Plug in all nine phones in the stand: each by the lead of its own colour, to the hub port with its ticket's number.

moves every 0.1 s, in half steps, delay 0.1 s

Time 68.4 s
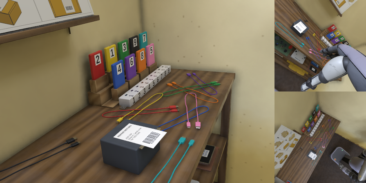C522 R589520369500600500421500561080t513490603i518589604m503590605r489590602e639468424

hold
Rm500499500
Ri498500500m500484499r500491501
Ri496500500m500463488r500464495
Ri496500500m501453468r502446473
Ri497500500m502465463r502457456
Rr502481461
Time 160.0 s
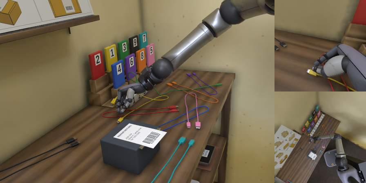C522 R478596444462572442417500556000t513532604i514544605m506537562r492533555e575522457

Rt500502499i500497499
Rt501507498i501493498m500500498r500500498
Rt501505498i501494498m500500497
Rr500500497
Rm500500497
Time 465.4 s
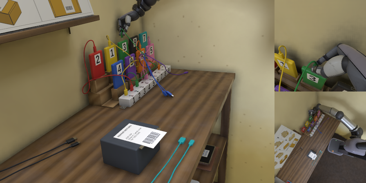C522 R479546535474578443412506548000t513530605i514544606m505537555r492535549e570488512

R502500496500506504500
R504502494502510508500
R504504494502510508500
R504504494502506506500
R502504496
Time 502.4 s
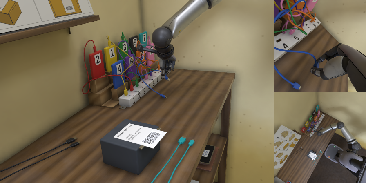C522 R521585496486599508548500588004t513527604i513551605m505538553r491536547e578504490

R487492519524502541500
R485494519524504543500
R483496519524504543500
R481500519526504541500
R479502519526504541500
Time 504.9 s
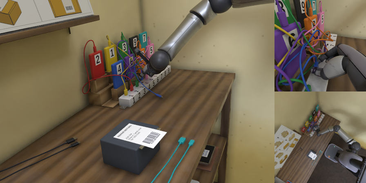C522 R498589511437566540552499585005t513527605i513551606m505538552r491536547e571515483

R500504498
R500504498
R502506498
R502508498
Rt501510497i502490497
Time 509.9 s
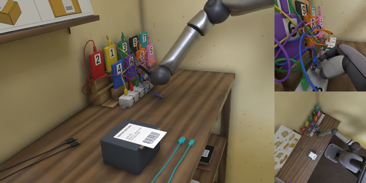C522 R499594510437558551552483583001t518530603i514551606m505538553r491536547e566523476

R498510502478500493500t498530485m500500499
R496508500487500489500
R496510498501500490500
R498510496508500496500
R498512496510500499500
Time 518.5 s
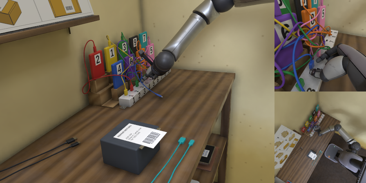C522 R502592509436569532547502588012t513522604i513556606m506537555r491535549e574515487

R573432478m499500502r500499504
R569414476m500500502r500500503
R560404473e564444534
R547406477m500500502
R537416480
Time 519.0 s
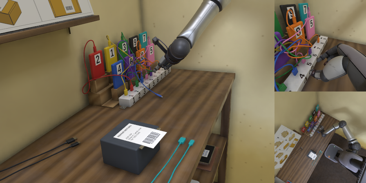C522 R516579505435569532547502588013t512521604i513558605m506536561r492534555e585504494

R523442487m500501501
hold
hold
hold
hold
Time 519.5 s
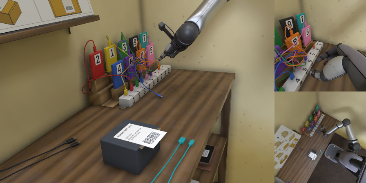C522 R521568503436569532547502588013t512521604i513558605m506537562r491534555e592498497

Rt500499500i500501500
Rt500493501i499509501
Rt500481501i500520501
Rt500473500i500524500
Rt500475498i501522497
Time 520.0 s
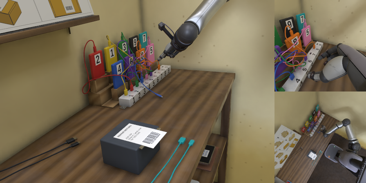C522 R520568503436569533547502588032t512510606i512572607m506537562r491534555e592498497

hold
hold
hold
hold
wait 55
R497520484492492496500t500508501i499495500
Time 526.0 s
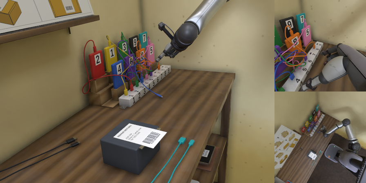C522 R520568503436569533547502588059t512489603i513585605m506537562r491534555e592498497

R491542473485482489500t501512498i500489492
R488558465479476485500t500515491i500490490
R488560465477472483500t500512487i500493487
R490558465475472481500t500510489i500492491
R494556468475472481500t501511494i501490495
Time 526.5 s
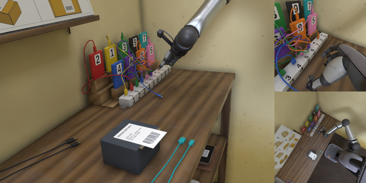C522 R519577497439577516536509593034t513507594i513571595m506537562r491534555e591500497

R494554470475474481500t501511498i501490498
R496556470475474481500t501512499i501490499
R494562472477476479500t501509500i501495500
R492566472479478479500i501495500
R485566475485484483500t500499500i500498499
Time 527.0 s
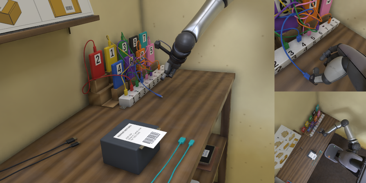C522 R518590491450586492521521595011t514523591i514558592m506537562r491534555e590503496

R481560479491490489500t499500498i501491497m500500498r500500499
R485540485t500500499i500498500m499500500r500500501
R490520491t500502499i500497500r501500500
Rt501510497i501492497m500500499r500500498
Rt501501501i500502501m500500501r500500501
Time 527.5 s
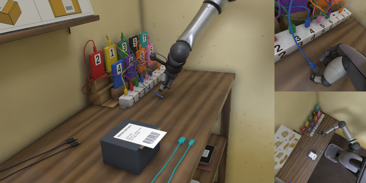C522 R515599487456588484517526595007t514524590i515552591m505537562r492534555e584507493

Rt500499501r500500501
Rt500496502
R496504498
R492516498502498502500e498520498
R488522497e490522493
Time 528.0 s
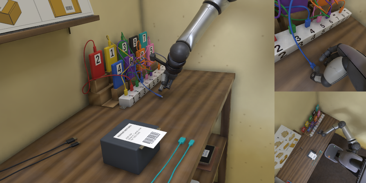C522 R515600487456588484517526595008t515525591i515554592m505537563r492534556e583507493

R488524495
R490516495
R494512496
R496506496
hold
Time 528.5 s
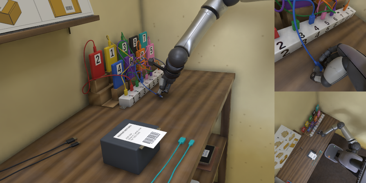C522 R513604487455588484516525596008t515525591i515554592m505537563r492534556e581511492

hold
hold
Rt500505500i500496500
Ri500495500
Rt500505500i500495500
Ri501495500
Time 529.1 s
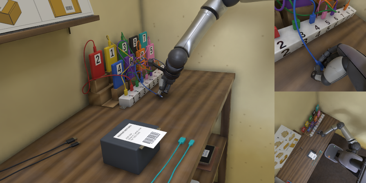C522 R513604487455588484516525596003t515529591i515551592m505537563r492534556e581511492

Rt500499499i500498499m500500499r500500499
Rt500502497i501496497m500500497r500500497
hold
R500494498t501505498i501496498m500500497
R500486498m500500497r500500498
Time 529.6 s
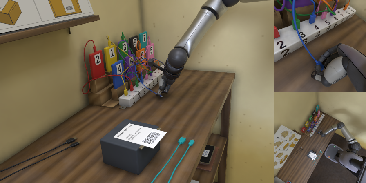C522 R513604487455588484516525596002t514528590i515549591m505537560r492534553e581511492

R502478498r500500498
R502472498m500500497r500500498
R502466498t500503499r500500498
R500462498
R500470498m500501498r500501498
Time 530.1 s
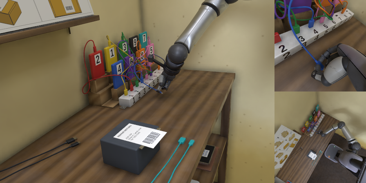C522 R513600487455588484516525596001t515529590i516549591m505537556r492534550e582509492

hold
hold
hold
hold
hold
R494472496502502504500t501507497i501493497m500500501
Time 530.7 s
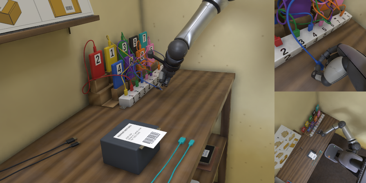C522 R513597487455588484516525596002t515529590i516549591m505538554r492535549e583507493

R488446495504504508500t502512494i502489494
R476430495507506518500t502513493i502488493m500500499r499501499
R466432494511510527500i502487493
R458442494514514533500t502512494i501487492
R454448496516516535500i502487492
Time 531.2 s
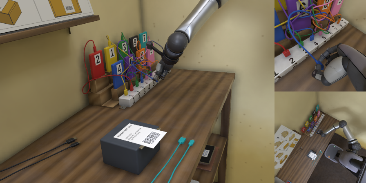C522 R508587487446583490517523596000t515530589i515549592m505538554r491536548e584503494

R456452496518516535500r500500499
R458456496518516535500
R464458496518518535500e481514489
R466460496518518535500
R468462496518518533500
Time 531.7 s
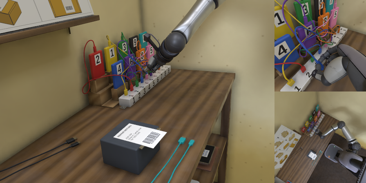C522 R499577487427568506523516596000t515530589i515549592m505538553r491536547e580503491

R470462498520518533500
R472462496520518533500
R476462497520518533500
R478464497520520533500
R480464497520520531500
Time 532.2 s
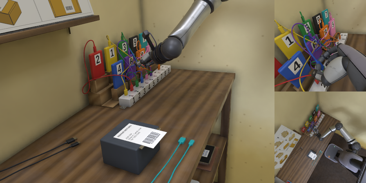C522 R493569487415547524533510594000t515530589i515549592m505538553r491536547e574506487

R480464497522520531500
R480466495522520531500
R480466497522522531500t502511495m500500499
R480466497522522531500
R476470499522522531500
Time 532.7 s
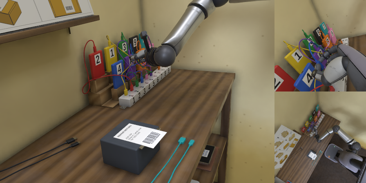C522 R489561488412523542545505589000t515530589i515549592m505538553r491536547e567510481

R470476502522520529500
R451490511517514523500
R437500519
R433510522504504506500
R441514523
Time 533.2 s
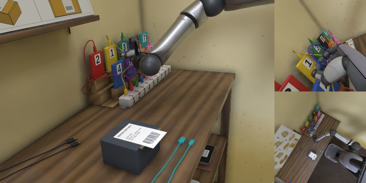C522 R480558491416503553553502584000t516530589i515549592m505538552r491536547e560516471

R461510514
R482506507
hold
hold
Rt501511496i503486491
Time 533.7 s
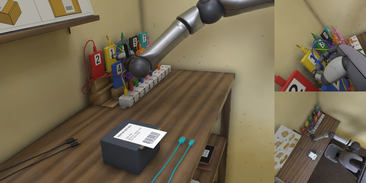C522 R473560493416502554554503584000t516530589i515549592m505538552r491536547e557521464

hold
R500500498502504496500
R500502500509512488500
R498506500511516485500
R500506498
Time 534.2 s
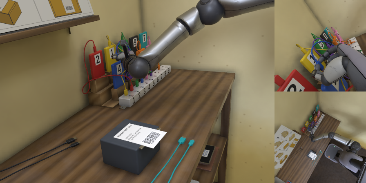C522 R473560494418504557557499582001t516530590i516548592m505538552r491536547e557522463

hold
R502504498
hold
R500504498
hold
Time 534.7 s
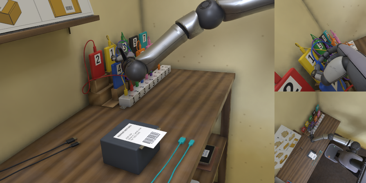C522 R473561494420506560560495580001t516529590i516548592m505538552r491536547e555524458

R502504498
hold
hold
hold
R500498498
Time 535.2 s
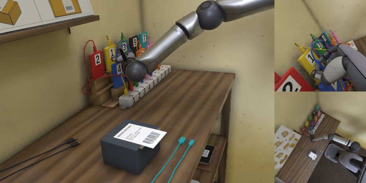C522 R473562494420505560560495580001t516529590i516548592m505538552r491536547e555525458

R500496498
R502496498504500500500
R502496498508500500500t500512494
R502498498
R502500498
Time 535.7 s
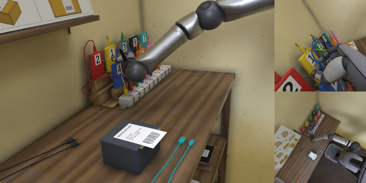C522 R473562494420504560560493580001t516529590i516548592m505538552r491536547e555525458

R502502498
R502504498
hold
hold
hold
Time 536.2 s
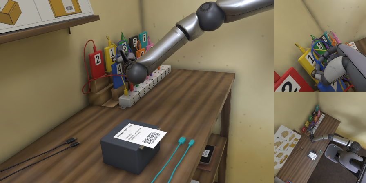C522 R473562494420503560560492580001t516529590i516548592m505538552r491536547e555526457

R500502500502500498500t501518490i504482486
R500502500502500496500t501520488i504480484
R500504498504500492500t502521487i505480483
R498506498504500492500
R498510498506500492500t501520488i505479483
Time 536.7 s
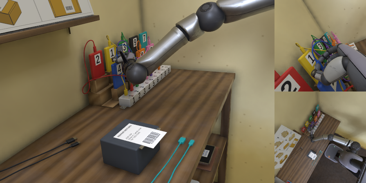C522 R473562494420504560560489579000t516530590i515548592m505538552r491536547e555526457

R498512498504500492500
R500510498504500494500
hold
R500508498
hold
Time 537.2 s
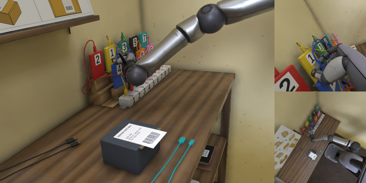C522 R473563494421505561560484579000t517531589i515548592m505538552r491536547e555527455

hold
R500510498498500498500
R498512498
R498514498498502496500
R498514498498502494500t499519489i505479482
R498514498498502492500
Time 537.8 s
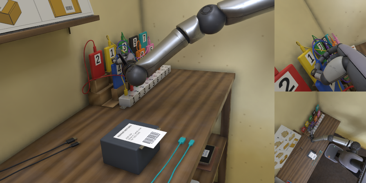C522 R473563494421506561560484578000t517531589i515548592m505538552r491536547e555528455

R498514500499502490500
R498512500499500490500
R498510500498500494500
R500510500498500504500
R500510500499500514500
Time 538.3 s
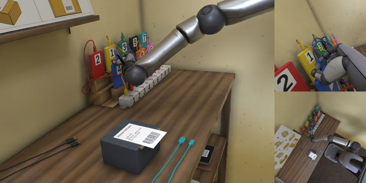C522 R473564494422510562560482578000t517531589i516549592m505538552r491536547e555528454

R502512498501500516500
hold
R500510498500500500500
R498510498498500492500
hold
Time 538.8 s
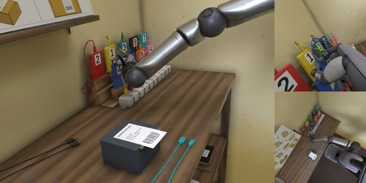C522 R473564494422505562561485578000t517531589i516549592m505538552r491536547e555530452

hold
hold
hold
R500504498t499510496i502487492
R500498498t500499500i500499500
R500496498t500498500i500501500
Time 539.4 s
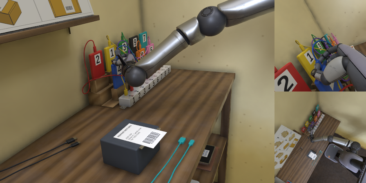C522 R473564493422507562561484578000t517530590i516549592m505538552r491536547e555529453

R500496498t499497500i499502500
R510494493t499497501i499503499
R523490487t499495501i499505499m500499502r500499502
R537484482t498496500i499505499m500499506r500499504
R549480477i499503500m500498506r500499504
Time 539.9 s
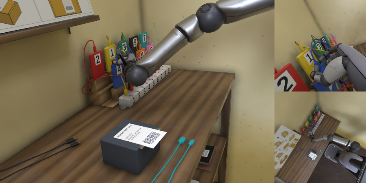C522 R475563492422508562561484578008t516525591i515554592m505537553r491535548e555527456

R566472472m500499506r500499505
R578470466i500499500m500500504r500499504
R586472463i500499500m500501503r500499504e529458562
R588478459500500500500m500501502
R580486458e513460527
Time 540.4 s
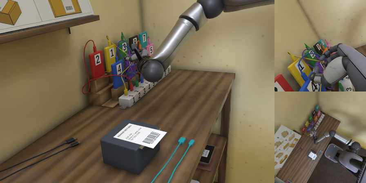C522 R489559486422508562560484578009t515524590i514556592m505536561r491533555e559517468

R568492462e488446493
R545496474e481446479
R525498487
R510496497
hold
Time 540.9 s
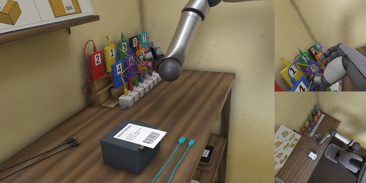C522 R500557481422508562560484578010t515524590i514556592m505536562r491533555e558508470

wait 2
Rt500499502i500501502
Rt500494507i499508508
Rt500482514i498520513
Rt500475512i499527510
Rt500472505i500523503
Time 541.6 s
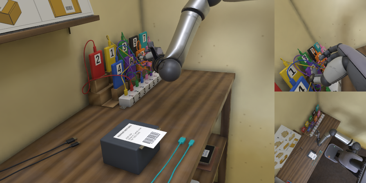C522 R500557481422508562560484578021t515517598i513565601m505537562r491533555e558508469

Rt498482500i501513499
Ri500505499
hold
hold
R493500474494492494500t500513501i500492501e489482485
R487500449487484485500t500516501i500489501
